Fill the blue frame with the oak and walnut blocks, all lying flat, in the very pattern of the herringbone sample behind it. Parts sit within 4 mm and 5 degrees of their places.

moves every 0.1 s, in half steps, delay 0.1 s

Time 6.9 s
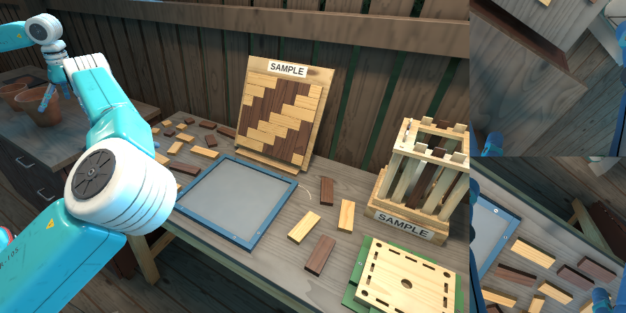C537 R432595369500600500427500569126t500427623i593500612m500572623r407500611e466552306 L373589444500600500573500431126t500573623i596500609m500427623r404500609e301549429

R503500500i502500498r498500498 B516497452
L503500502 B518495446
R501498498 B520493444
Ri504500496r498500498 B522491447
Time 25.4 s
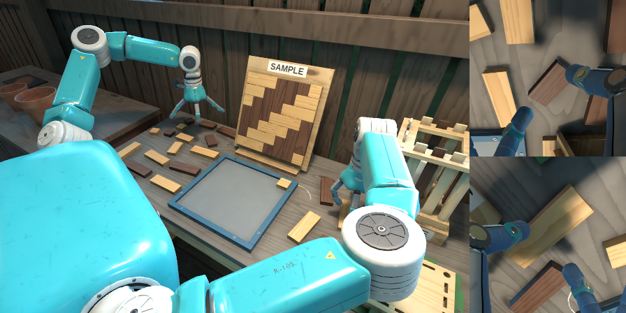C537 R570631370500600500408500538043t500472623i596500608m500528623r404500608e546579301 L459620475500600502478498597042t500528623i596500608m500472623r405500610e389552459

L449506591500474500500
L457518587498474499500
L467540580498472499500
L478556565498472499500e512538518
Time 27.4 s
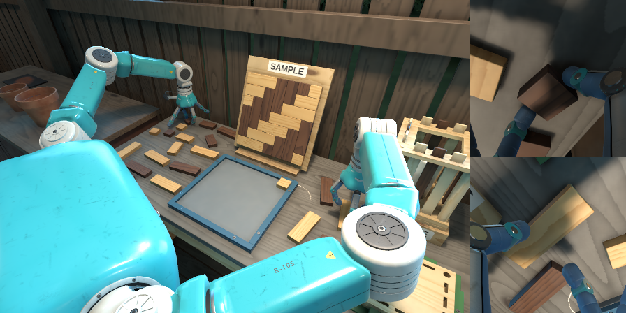C537 R570632370500600500408500538043t500472623i596500608m500528623r404500608e546579302 L444643507500600500439500579035t500525623i596500609m500476623r408500612e388568466

Lt500499500m500501500
L498494499t500497498i501500499m500503498r498500498
L498480499t500495498i499500500m500506497r499500499
L498462496500504500500
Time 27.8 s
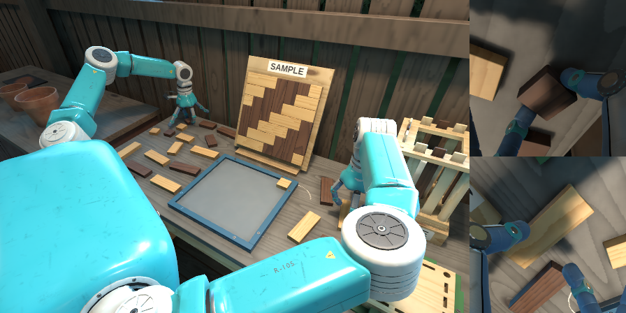C537 R570632371500600500408500538043t500472623i596500608m500528623r404500608e546579302 L444642507500600500439500579032t500523623i593500611m500477623r408500612e388568466

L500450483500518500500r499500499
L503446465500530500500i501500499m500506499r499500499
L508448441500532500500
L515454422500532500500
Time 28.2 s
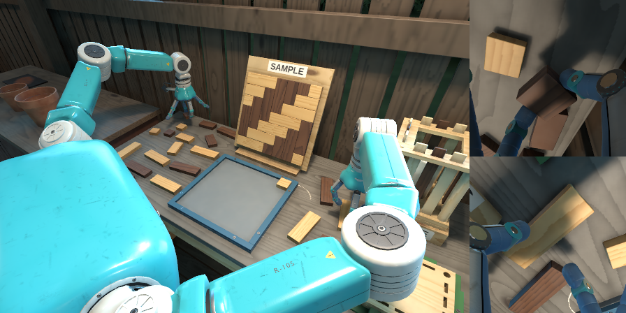C537 R570632371500600500408500538043t500472623i596500608m500528623r404500608e546579302 L445632502500600500452500588032t500522623i589500615m500477623r410500614e385564464

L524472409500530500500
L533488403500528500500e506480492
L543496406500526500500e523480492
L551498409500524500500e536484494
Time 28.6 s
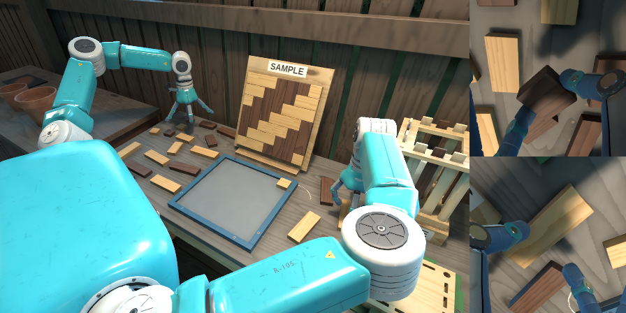C537 R570632371500600500408500538043t500472623i596500608m500528623r404500608e546579302 L452627482500600500473500596032t500522623i589500615m500477624r411500614e382560462

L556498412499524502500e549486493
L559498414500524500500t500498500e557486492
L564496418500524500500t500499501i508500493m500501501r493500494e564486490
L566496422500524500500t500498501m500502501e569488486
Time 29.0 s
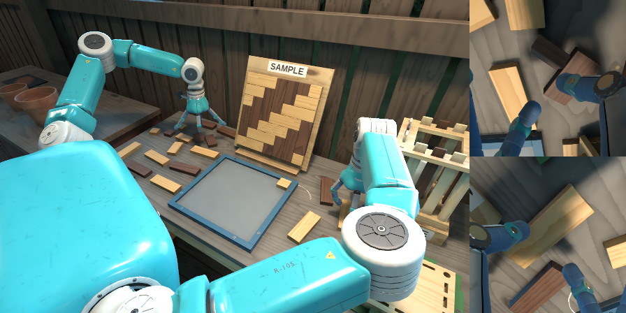C537 R570631371500600500408500538043t500472623i596500608m500528623r404500608e546579302 L465628463500600500492500600022t500518622i589500615m500483622r411500614e393556460

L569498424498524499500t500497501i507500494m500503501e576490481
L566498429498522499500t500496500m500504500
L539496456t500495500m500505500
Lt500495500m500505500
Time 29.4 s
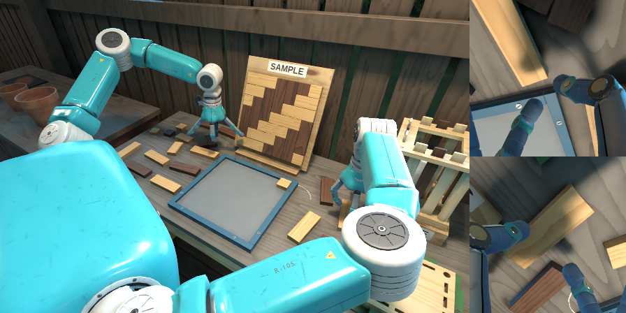C537 R570632370500600500408500538043t500472623i596500608m500528623r404500608e546579301 L479628447500600500508500600016t500515623i593500611m500485623r406500611e409554456

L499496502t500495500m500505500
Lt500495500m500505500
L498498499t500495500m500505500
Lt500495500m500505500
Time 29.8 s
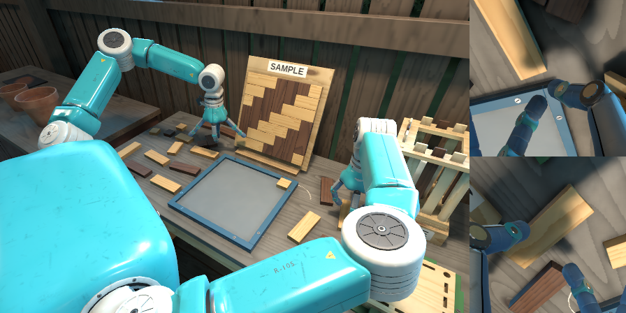C537 R570632370500600500408500538043t500472623i596500608m500528623r404500608e546579301 L480628447500600500508500600004t500509623i594500611m500491623r406500611e410554456

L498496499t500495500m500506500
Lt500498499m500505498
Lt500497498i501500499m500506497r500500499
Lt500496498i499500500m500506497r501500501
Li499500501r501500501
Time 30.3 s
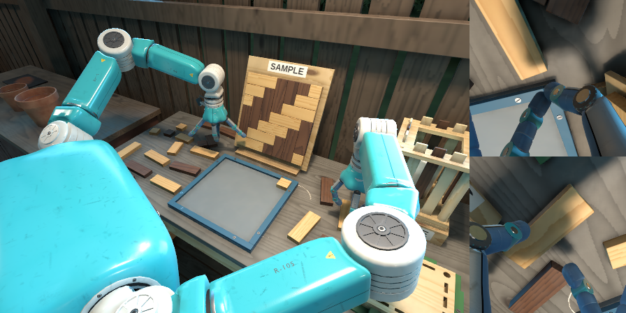C537 R570632370500600500408500538043t500472623i596500608m500528623r404500608e546579301 L480627447500600500508500600000t500506623i594500611m500495623r406500611e410554456

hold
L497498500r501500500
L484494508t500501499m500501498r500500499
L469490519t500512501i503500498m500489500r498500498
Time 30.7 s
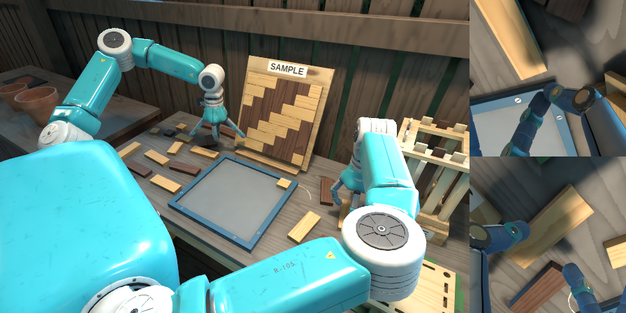C537 R570632370500600500408500538043t500472623i596500608m500528623r404500608e546579302 L480627447500600500508500600000t500505623i592500612m500495624r408500612e410554456

L452484532t500520500i503500497m500479499r495500496
L441482541t500519500i503500497m500478500
L438480549t500514499i503500497
L439480550i502500498
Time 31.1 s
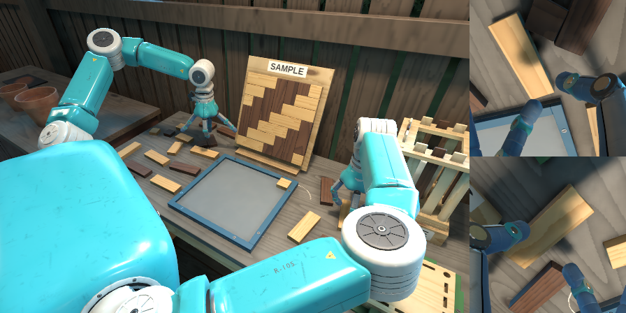C537 R570632370500600500408500538043t500472623i596500608m500528623r404500608e546579301 L470625454500600500508500600027t500521624i593500612m500480623r405500609e400554459

L444480553500498500500i502500498
L448480559
L456480562i505500496e459506502
L464482560e470504501
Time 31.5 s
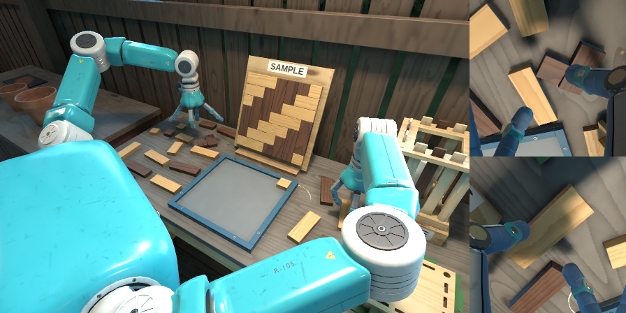C537 R570632370500600500408500538043t500472623i596500608m500528623r404500608e546579302 L457621468501600499507500600043t500528623i591500613m500472623r404500609e384556461

L474484550e483504500
L482488539
L492492521
hold
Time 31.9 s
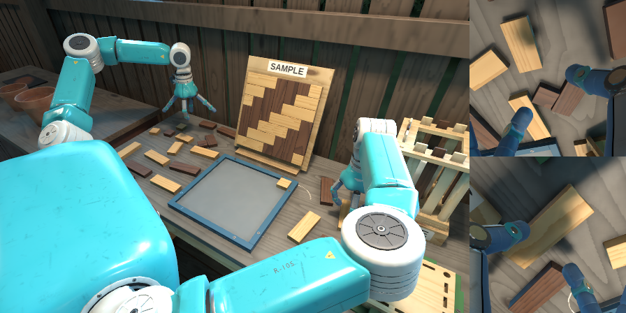C537 R570632371500600500408500538043t500472623i596500608m500528623r404500608e546579302 L452618477500600500507500600043t500528623i595500609m500472623r404500609e381557461

hold
L513502482500490503500
L526508464501482506500
L537524453500478507500
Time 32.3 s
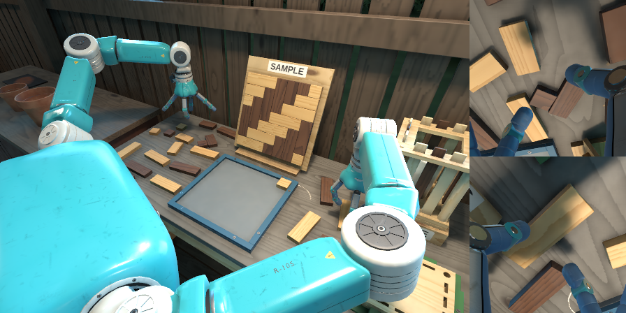C537 R570631371500600500408500538043t500472623i596500608m500528623r404500608e546579302 L453619477499600500504500600043t500528623i596500609m500472623r404500609e383557461

L540540448500478507500
L538554451500478507500
L533558457499478504500
L525548466498478506500
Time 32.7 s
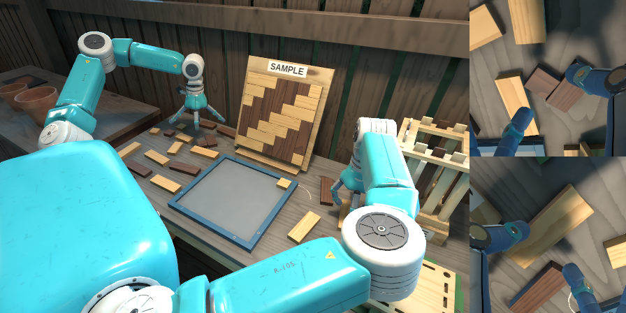C537 R570632370500600500408500538043t500472623i596500608m500528623r404500608e546579302 L461627467494600499488500599043t500528623i596500609m500472623r404500609e394556461

L515532479498480506500
L507516490500488503500
L500504497500496500500
hold
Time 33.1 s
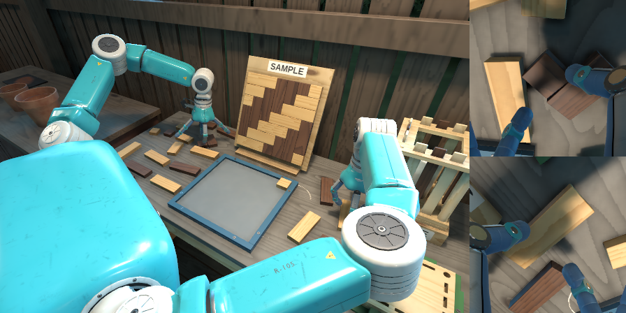C537 R570632371500600500408500538043t500472623i596500608m500528623r404500608e546579301 L465636462490599497474500597043t500528623i596500609m500472623r404500609e402558461

hold
L500502500
L500506500
hold
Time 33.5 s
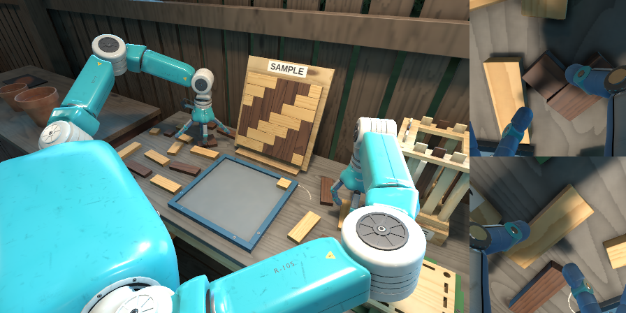C537 R570632370500600500408500538043t500472623i596500608m500528623r404500608e546579301 L465636462490599497474500597043t500528623i596500609m500472623r404500609e402558461

hold
L498498499
L498500499
L498510499e508500499
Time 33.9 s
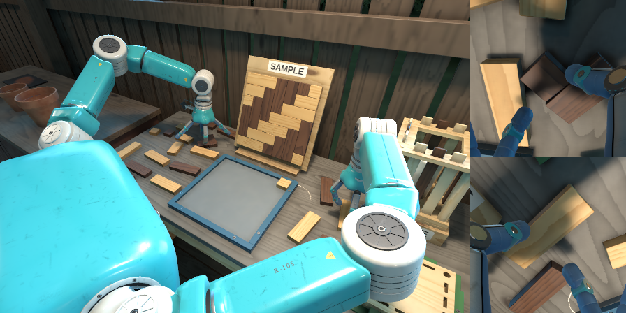C537 R570632370500600500408500538043t500472623i596500608m500528623r404500608e546579301 L465637462490599497474500597043t500528623i596500609m500472623r404500609e402559461

L498522499
L500524500
L498520499
L498510499
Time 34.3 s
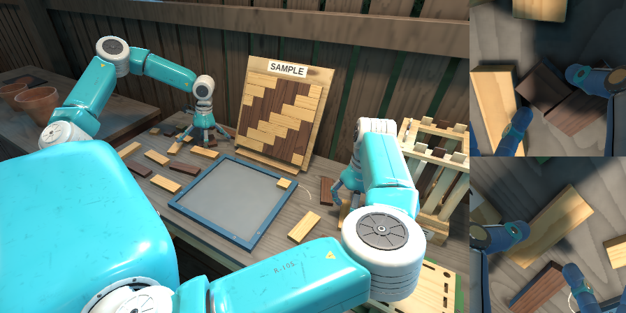C537 R570632371500600500408500538043t500472623i596500608m500528623r404500608e546579302 L465642462490599497474500597043t500528623i596500609m500472623r404500609e404560461

hold
Lm500499500
Lt500496500m500504500
hold
Lt500495500m500505500
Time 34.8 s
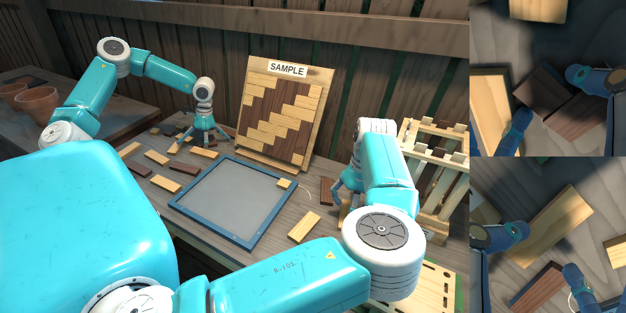C537 R570632371500600500408500538043t500472623i596500608m500528623r404500608e546579302 L465643462490599497474500597042t500528623i596500609m500472623r404500609e404560461

Lt500495500m500505500
Lt500495500m500505500
Lt500499500m500501500
Lt500498499i499500501m500504498r502500502
Li498500502r504500503
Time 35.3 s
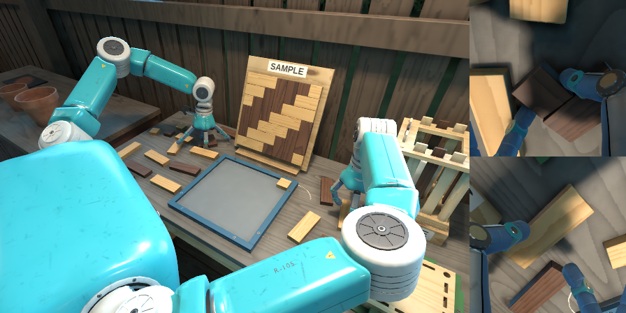C537 R570632370500600500408500538043t500472623i596500608m500528623r404500608e546579302 L465643462490599497474500597032t500523624i596500609m500476624r404500609e404560461

Lt500496499i497500502m500506498
Li497500502r503500502
Lr504500503
Li496500503
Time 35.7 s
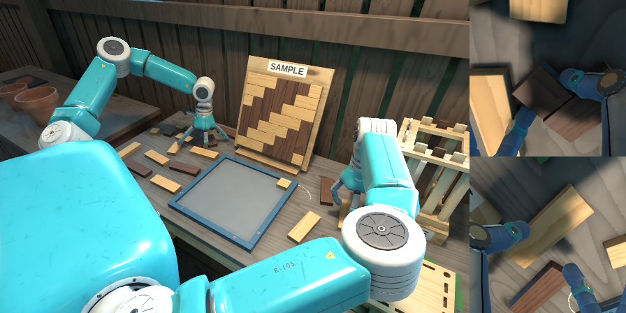C537 R570632371500600500408500538043t500472623i596500608m500528623r404500608e546579302 L465643462490599497474500597032t500523623i592500612m500477623r408500612e404560461

hold
hold
L494498508
L488498516
